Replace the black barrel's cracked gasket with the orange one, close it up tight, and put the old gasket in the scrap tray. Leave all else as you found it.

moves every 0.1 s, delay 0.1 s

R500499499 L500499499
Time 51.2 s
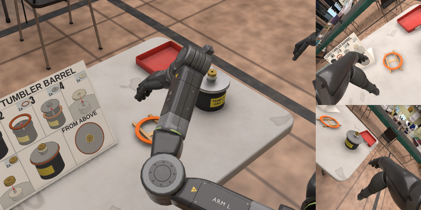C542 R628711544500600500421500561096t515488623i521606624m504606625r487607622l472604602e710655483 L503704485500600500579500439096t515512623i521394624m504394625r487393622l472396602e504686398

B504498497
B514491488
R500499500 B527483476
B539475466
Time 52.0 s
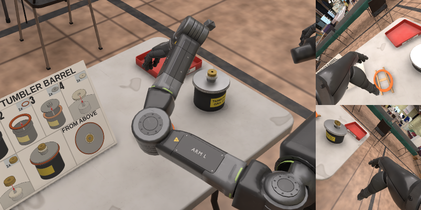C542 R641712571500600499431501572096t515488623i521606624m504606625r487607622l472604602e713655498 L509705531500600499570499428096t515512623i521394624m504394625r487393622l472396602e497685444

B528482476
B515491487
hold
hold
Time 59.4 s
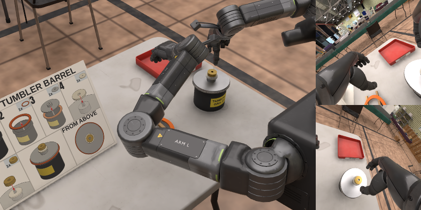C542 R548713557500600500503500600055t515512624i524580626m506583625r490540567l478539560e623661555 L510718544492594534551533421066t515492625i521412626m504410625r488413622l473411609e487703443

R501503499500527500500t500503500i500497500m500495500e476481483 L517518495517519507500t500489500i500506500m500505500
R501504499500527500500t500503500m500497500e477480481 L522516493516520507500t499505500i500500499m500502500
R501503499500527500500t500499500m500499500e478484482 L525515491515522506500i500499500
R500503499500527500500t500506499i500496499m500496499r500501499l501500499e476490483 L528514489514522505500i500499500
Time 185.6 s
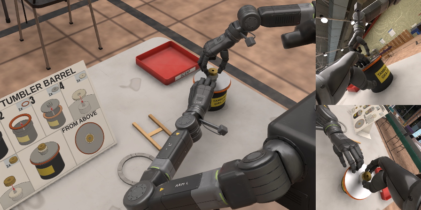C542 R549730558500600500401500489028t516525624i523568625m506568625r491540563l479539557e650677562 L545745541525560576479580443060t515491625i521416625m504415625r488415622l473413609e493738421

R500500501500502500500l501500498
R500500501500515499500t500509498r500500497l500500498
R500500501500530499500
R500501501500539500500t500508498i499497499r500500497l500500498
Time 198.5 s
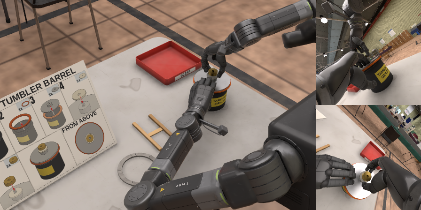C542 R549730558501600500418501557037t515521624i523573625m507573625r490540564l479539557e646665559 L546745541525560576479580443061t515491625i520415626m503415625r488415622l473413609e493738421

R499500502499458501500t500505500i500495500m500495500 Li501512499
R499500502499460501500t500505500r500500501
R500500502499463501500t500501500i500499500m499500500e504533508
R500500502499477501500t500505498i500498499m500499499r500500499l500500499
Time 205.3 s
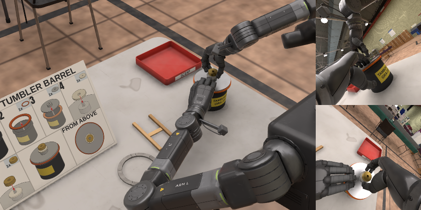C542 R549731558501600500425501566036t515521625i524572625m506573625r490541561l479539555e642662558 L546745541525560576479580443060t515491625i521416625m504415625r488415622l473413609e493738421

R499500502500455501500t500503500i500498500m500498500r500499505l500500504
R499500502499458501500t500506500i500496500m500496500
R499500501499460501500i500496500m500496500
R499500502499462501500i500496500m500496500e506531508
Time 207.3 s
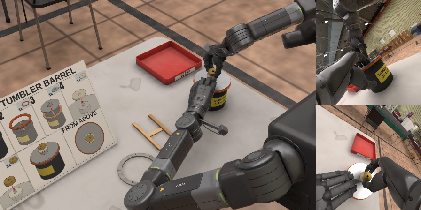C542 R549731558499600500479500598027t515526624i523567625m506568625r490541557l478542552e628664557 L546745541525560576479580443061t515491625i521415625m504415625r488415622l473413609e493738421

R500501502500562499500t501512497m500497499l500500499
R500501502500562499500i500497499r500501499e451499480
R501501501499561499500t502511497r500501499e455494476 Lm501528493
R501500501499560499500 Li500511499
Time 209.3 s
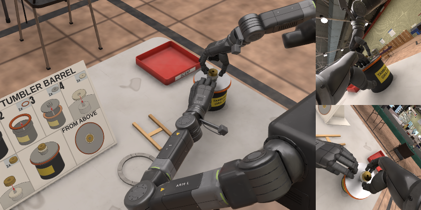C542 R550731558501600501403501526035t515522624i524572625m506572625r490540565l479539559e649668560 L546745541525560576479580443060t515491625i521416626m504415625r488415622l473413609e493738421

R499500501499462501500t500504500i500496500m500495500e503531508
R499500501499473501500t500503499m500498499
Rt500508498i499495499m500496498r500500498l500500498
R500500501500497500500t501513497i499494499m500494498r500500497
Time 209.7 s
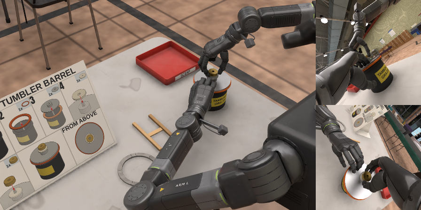C542 R549731558500600500401500489028t515525624i524568625m506568625r490540566l479539560e650676562 L546745541525560576479580443060t515491625i521416625m504415625r488415622l473413609e493738422

R500500501t501515496i499493498m500494498r500500497l501500497
Rt500510498i499495499m500496499r500500497
Rt500509498r500500497l501501497
Rt500514497i499493498m500494498r500500497 Li500510500
Rt501522493i499488497m500490496r500500497l500500498
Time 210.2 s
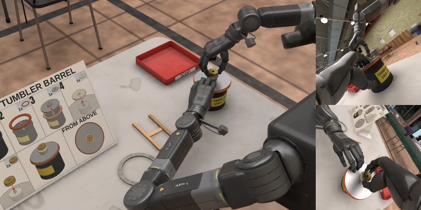C542 R549731558500600500401500489027t516526624i524568625m506568625r490540561l479540556e650676562 L546745541525560576479580443060t515491625i521416625m504415625r488415622l473413609e493738422

R500500501500506500500t501525492i499487496m500488496r500500497l500500498
R500500501500520500500l500500498
R500500501500533500500r500501498l500501498 Lm501527494
R500500501500540500500l500501498
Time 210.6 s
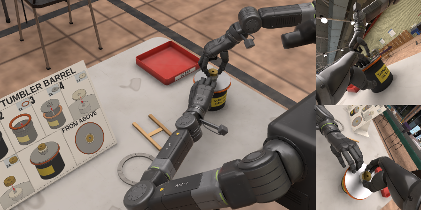C542 R549731558500600500400500506025t515527624i525567625m506567625r490540558l479540553e651673561 L546745541525560576479580443060t515491625i521416625m504415625r488415622l473413609e493738422

R500500501500542500500i497488497
R500500501500542500500t503527490i497486496m499486495r499501499l500501499
R500500501499542500500t504529490i497485496
R499500501499543500500t503524492i498487496m499488496r500501499
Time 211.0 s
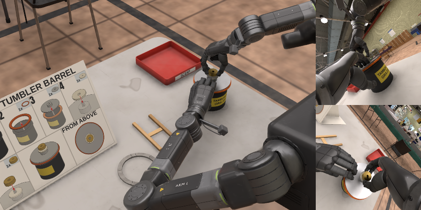C542 R549731558500600500419500559025t514527624i524567625m506567625r490541557l478542551e645667560 L546745541525560576479580443060t515491625i521415625m504415625r488415622l473413609e493738422

R499500501500543499500m500488496r500501499e464485493
R500501501500543499500r500502499
R500500501500542499500t503526491
R500501502500542500500t503525492e461493489
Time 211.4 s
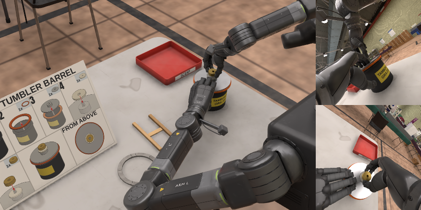C542 R549731558500600500465500594025t515527624i525567625m506567625r490543556l478542551e630663557 L546745541525560576479580443061t515491625i521415625m504415625r488415622l473413609e493738422

R500500502500542500500
R500500501500542500500t504528490i497487496m499487495
R500501501499542499500t504532487i497485495m499486494 Lm501528493
R501500501499542499500t505533487i497484495m499485494e469505489
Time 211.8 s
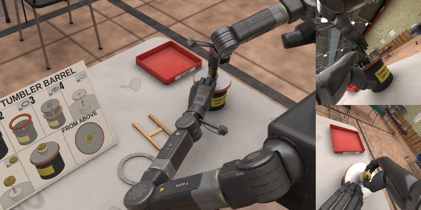C542 R549731558500600500523500597025t515527624i524567625m506567625r490543556l478542551e616663553 L546745541525560576479580443061t515491625i521415625m504415625r488415622l473413609e493738422

R501500501500542499500t504525492i498488497m500489496e470497484 Li501511499
R501500501500542500500e473496484
R501500501500542500500t503526491i498487496
R501500501500542500500 Li500511500
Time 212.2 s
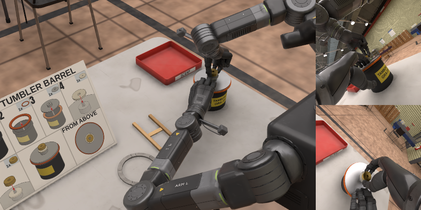C542 R549731558500600500573500569025t516527624i524567625m506566625r490543556l478542551e604663547 L546745541525560576479580443060t515491625i522416625m504415625r488415622l473413609e493738422

R501501501500537499500e482509492
R501500501500522500500t503530489i497485495m500487495 Li499511500
Rt503533487i497484495m500486494
Rt503529489i497486495m500487495
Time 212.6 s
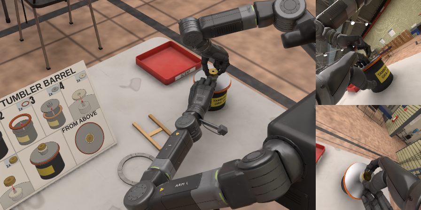C542 R549731558500600500594500533025t515527624i524567625m506566625r490543556l478542551e600665545 L546745541525560576479580443060t515491625i521415625m504415625r488415622l473413609e493738421

Rt503528490i498486496m500488496
hold
R501500501499495500500t501513497i499494499m500495498
R501500501499489500500t500499500i499500500m500500499
R501500501500474500500i500501500m500501500
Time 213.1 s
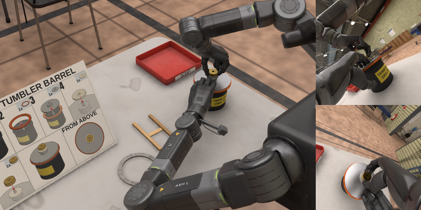C542 R549731558500600500593500537026t516526624i524567625m506567625r490543556l478542551e600665545 L546745541525560576479580443060t515491625i521415625m504415625r488415622l473413609e493738421

R501501502500457501500t499499500i500502500m500502500e520483505
R501500502500445501500t499499500i500502500m500502500
R501500502500442500500t499497500i500503500m500504500
R501500501500442500500t499495499i500504500m500504500r500498504l501498502
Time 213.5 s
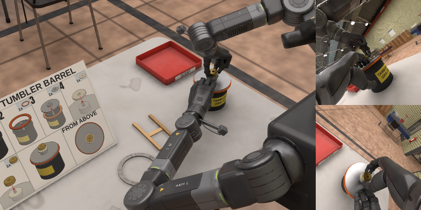C542 R549731558500600500556500583031t516523625i524570626m506569625r490543556l478542551e611659549 L546745541525560576479580443060t515491625i521415625m504415625r488415622l473413609e493738422

R500500501500442500500r500499503l500499503e544494515
R500500501500442501500t499498500r500498507l501498506
R500499501500443501500t500501500r500500504e551504515
R501500501499443500500r500500504l500500503
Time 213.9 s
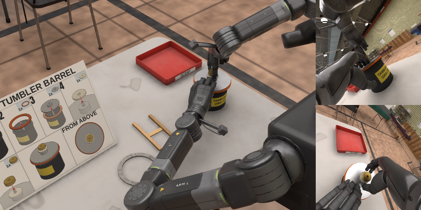C542 R549731558500600500480500598039t515519624i524573626m506573625r490541561l479540556e629658555 L546745541525560576479580443060t515491625i521416625m504415625r488415622l473413609e493738421

R501500501499442500500t500501500r500500502l500500502e550515512
R500500502500447501500r500500502l500500502 Li499512499
R500500502500453502500
R499500502499458501500t500502500i500497500m501498500r500499502
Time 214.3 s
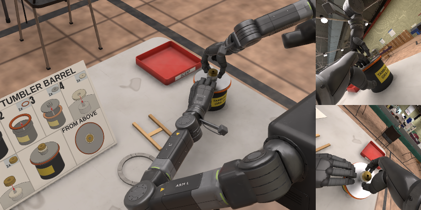C542 R549731558501600501418500557038t515520624i524573626m506573625r490541564l479540559e646664559 L546745541525560576479580443060t515491625i521416625m504415625r488415622l473413609e493738421

R499500502499460500500t500504500i500495500m501496500e515517505 Li500511499
R499500503499461501500t500501500i500499500m500499500
R499500502499463501500t500508499i499496499m500497499r500500499e503531508
R500500502500474501500t501518496i499491498m499492498r500500497l500500498
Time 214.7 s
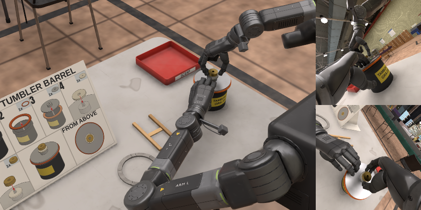C542 R549731558500600500400500505033t515523624i524570626m506570625r490540566l479540559e651673561 L546745541525560576479580443060t515491625i521416625m504415625r488415622l473413609e493738422

R500501501500488500500t502525493i499487497m499488496l501500497
Rt501518495i499491498m500492498r500500497
Rt500515496i499492498r500500497l501501498
Rt500511498i499494499m500495499r500500497l500500498 Li500510500
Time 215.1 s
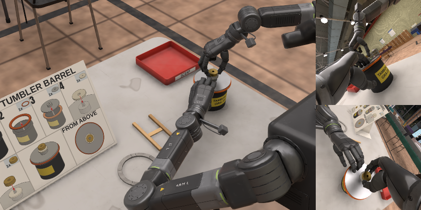C542 R549731558500600500401500489026t516527624i524568625m506568625r490540563l479540556e650676562 L546745541525560576479580443060t515491625i521416625m504415625r488415622l473413609e493738422

Rt499507498i499496499m500496499r500500497l500500498
Rt499505499i499497500m500498500r500500497l500500498
R500502501t499503499i500498499l500501498
Rt499502500i500498500m500499500r500501499
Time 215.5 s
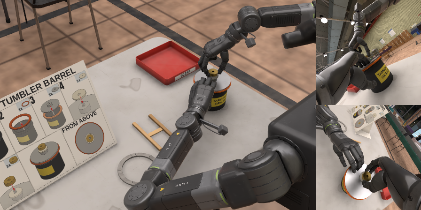C542 R549731558500600500401500489028t516525624i524568625m506568625r490540559l479541553e650676562 L546745541525560576479580443060t515491625i521416625m504415625r488415622l473413609e493738422

Rt499502500i500499500m500499500r499502500l500500501
Rt499501500r500501502
Rm501500500r500500503l500499502
Rt499501500l501499502
Rt500508498i499496499m500497499r500500502
R500501502t501520494i499490497m499490496
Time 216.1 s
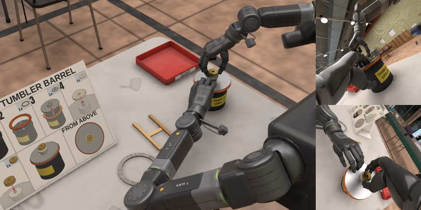C542 R549731558500600500401500489029t515525624i524569626m507569625r490541561l479540556e650676562 L546745541525560576479580443060t515491625i521416625m504415625r488415622l473413609e493738422

R500501502500507500500t503532488i498484495m499485494r500500498l500501499 Lm501527494
R500501502500521500500t503534486i498482494m499483493l500500498
R500500501500534499500i497481494r500500497l500501498
R499500501500540499500r500501497l500501498
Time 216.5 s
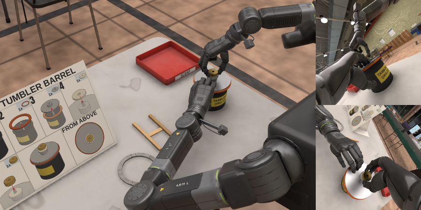C542 R550731558500600500400500507025t515528624i524568625m506567624r490541560l479540554e651672561 L546745541525560576479580443060t515491625i521416625m504415625r488415622l473413609e493738422

R499500501500542500500l500501498
R499500502500543500500r499501498l500501498 Li500511500
R500500502500539500500
R499500502500529500500
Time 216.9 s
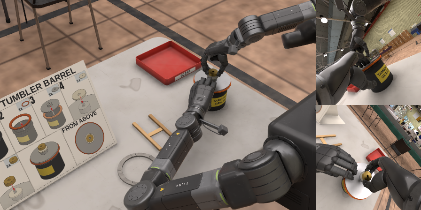C542 R549731558500600500420501560025t515527624i524567625m505567624r490542557l478541552e644667560 L546745541525560576479580443061t515491625i521415625m504415625r488415622l473413609e493738422

R500500502500519500500t504534486r500501499l500500499
R500500502500515500500
R500500502500514500500 Lm501528493
R500500502500514500500
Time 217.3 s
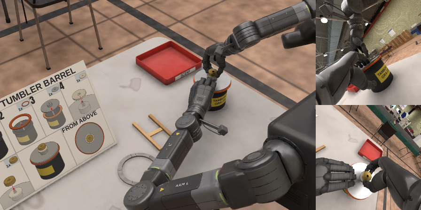C542 R549731558500600500439500580025t514527624i524567625m505567624r490543556l478541551e639665559 L546745541525560576479580443061t515491625i521415626m504415625r488415622l473413609e493738422

R500500502500518499500e483493496
R500500502499528499500
R500500502499538500500e464491490
R500501502500542500500
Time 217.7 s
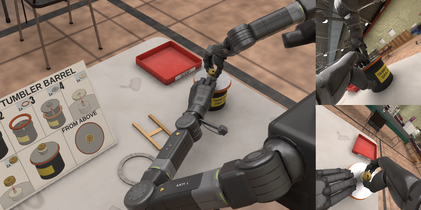C542 R549731558500600500466500594025t514527624i524567625m505567624r490543556l478541551e630663557 L546745541525560576479580443061t515491625i521415626m504415625r488415622l473413609e494738421

R501500502500539499500
R501500502500529499500
R502500502499520499500t510534486
R502500502499516500500e488498495 Li500512499
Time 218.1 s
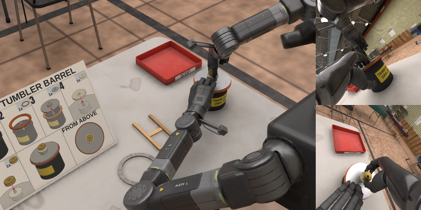C542 R549731558500600501511499599024t509527623i524565625m506567625r490543556l478541551e619662554 L546745541525560576479580443061t515491625i521415626m505415625r488415622l473413609e493738422

R502500502499515500500
R502500501499515500500t512535485
R502501501499519499500 Lm500528493
R502501501499529499500
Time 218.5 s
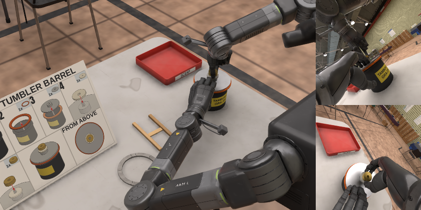C542 R549731558500600500531500595024t510527624i524565625m506567625r490543556l478541551e614662552 L546745541525560576479580443060t515491625i522416625m505415625r488415622l473413609e494738421

R502501501499538499500t514535485e474498486 Le497497502
R502500501499542500500 Li499512500
R502500500499540500500e477502489
R502500500499530500500t517535485m500483493
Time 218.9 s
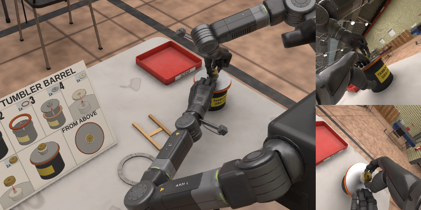C542 R549731558500600501572499569024t508527623i525565625m506567625r490543556l478541551e605663547 L546745541525560576479580443061t515491625i521415625m504415625r488415622l473413609e493738422

R502500500499521500500 Li500512499m500528492
R502500500499517500500t519535485
R502500500498516500500 Lm501529492
R501500500498515500500t521536484i496483494m498483493
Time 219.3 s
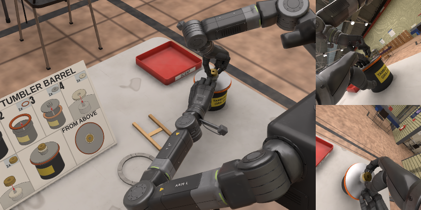C542 R549731558500600501588499547024t508527623i524565625m508567625r490543556l478541551e601665546 L546745541525560576479580444060t515491625i520416625m503415625r488415622l473413609e493738422

R500501501499513500500
hold
R500500502499504501500
hold
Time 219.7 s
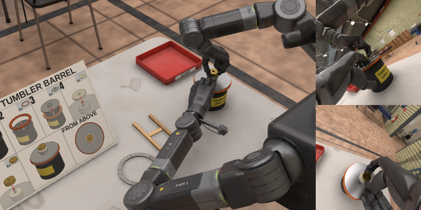C542 R550731558501600501594499535023t508527623i524566625m506565624r490543556l478541551e600667546 L546745541525560576479580443060t515491625i521416625m504415625r488415622l473413609e493738422

hold
Li500511500
Rt514523493i498488496m499492497
Rt502504500i500498500m500498500
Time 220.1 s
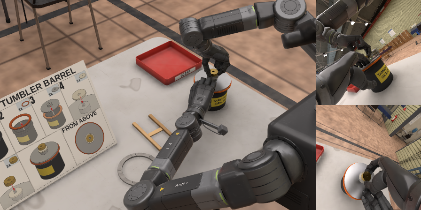C542 R550731557501600501594499535023t509527623i524566625m506565624r490543556l478541551e600666546 L546745541525560576479580443060t515491625i521416625m504415625r488415622l473413609e493738422

R499499503t500499500i500501500m500501500
Rt500499500i500502500m501501500
R499500501t502499500i500502500m500502500
Rt502498500i500503500m500502500
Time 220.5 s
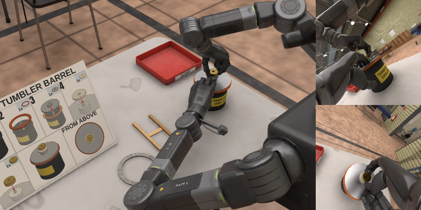C542 R550731558501600501594499534028t507524624i524568625m506567625r490543556l478541551e600666546 L546745541525560576479580443060t515491625i521416625m504415625r488415622l473413609e493738422

Rt504493500i500507500m500508500r500499502l500499501
Rt506488500i500510500m500513500r500497504l500499503
Rt505492500i500507500m500510500r500498507l501497504
Rm500504500l501499505 Lm501528493
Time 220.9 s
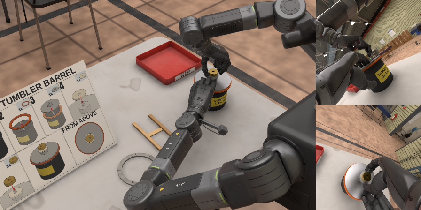C542 R549731558500600500594500534046t512516624i524576625m506577625r490541559l478540553e600667546 L546745541525560576479580443060t515491625i521416625m504415625r488415622l473413609e493738422

R501498501t502498500i500503500m500501500r500500504 L500518501i501511500
R501493501t501495501i500506500m500505500r500500502l501500503e500490496 L500516501
R500485501i500506500r500500502l500500502e499485493 L500511500
R500478500500499500500r500500502l500500502e500482491 L500504500i500510499
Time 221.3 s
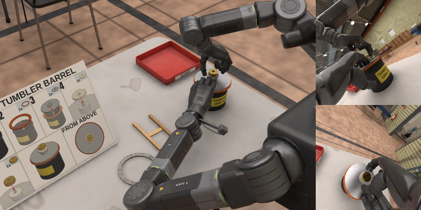C542 R549729558500600500594500533056t514511624i524582625m506582625r490540564l479539558e600663545 L546745541525561575479579443060t515491625i522416626m504416625r488415622l473413609e493737422

R500475499500494500500e504482493 L499497498494499501500
R501478496500487500500 L498492494493498501500
R501481493500479500500 L496486488490497502500i500503500m500521494
R502489489500473500500 L495485482486496502500i500495501m500513495e478445501
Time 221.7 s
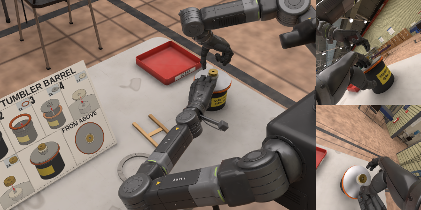C542 R549720558500600500590500544060t514509625i524584625m506584625r490540566l478539559e603656543 L545741540523565572479576438047t515491625i521425625m505432622r488415622l473413609e487728423

R502493489500469500500 L494483478484494503500i500491501m500503499e479436500
R502494489500467501500 L494482475483493504500m500485504e483434499
R502495489500466501500 L493483474481493504500i499495500m499479505e488437499
R502496489500466501500 L492484474481494504500m499480505e493439498
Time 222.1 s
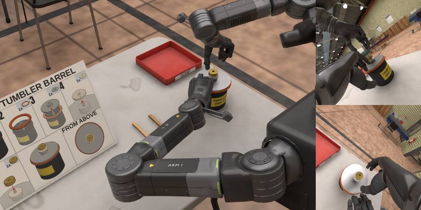C542 R549717553500600500563500578060t514509625i524584625m506584625r490540566l478539559e611651544 L542736530515580558482560422051t515491625i521417626m505432622r488415622l473413609e480704422

R502495489500467500500 L489483475482494504500e496445493
R502494489500467500500 L483482475484493504500m500494501e499451487
R501495488499467500500 L475482474487491502500m500498500e500461478
R499496487499467501500 L467481475490490501500e500471469
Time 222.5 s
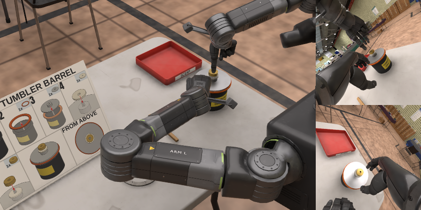C542 R550715549500600500521500598060t514509625i524584625m506584625r490540566l478539559e620648546 L535729520506592539488540409060t515491625i521416626m504416626r488415622l473413609e479684417

R497498485500466501500e521507511 L459481475493490501500e503478462
R494498483500466501500 L456480475494490501500
R492500482500466500500 L455480475494490501500
R489500481500467500500 L455480475494489500500
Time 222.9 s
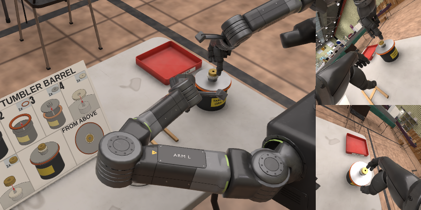C542 R548714543499600499474501597060t514509625i524584625m506584625r490540566l478539559e627651550 L519722509500595531501531405060t515491625i521416626m504416625r488415622l473413609e480677401

R489500480500467501500 L455480475494489500500
R489501480500467501500e509509507 L456481475495490500500
R489501480500466501500e509509507 L458482472495490501500
R489501480500466501500e506510506 L461485467496489501500
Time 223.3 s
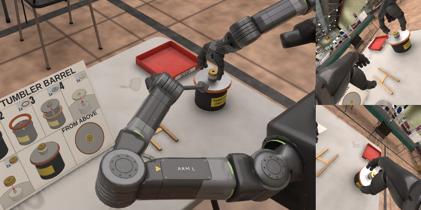C542 R543715535500600500433500574060t514509625i524584625m506584625r490540566l478539559e630654553 L500714499496597524515524404060t515491625i521416626m504416625r488415622l473413609e483677387

R490500481500468501500 L465489462496489501500
R490500482500470501500 L468492457497489500500
R492499485500474500500 L471493455498489500500
R494500489500481500500 L471494453498489500500
